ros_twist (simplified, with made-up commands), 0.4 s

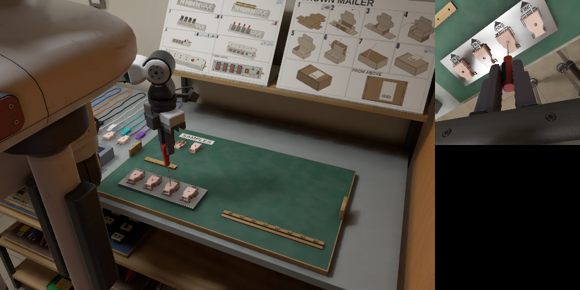R 561 -2 969, 0 -1 -100, -36 -93 1, 15. Base. Camera -130 -481 1505, 76 37 -54, 43 -90 0

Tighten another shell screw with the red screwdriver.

twist: {linear: {x: 0.000, y: 0.002, z: 0.001}, angular: {x: 0.00, y: 0.02, z: 1.81}}
gripper: {position: 0.005}
cmd_vel: {linear: {x: 0.000, y: 0.000}, angular: {z: 0.000}}
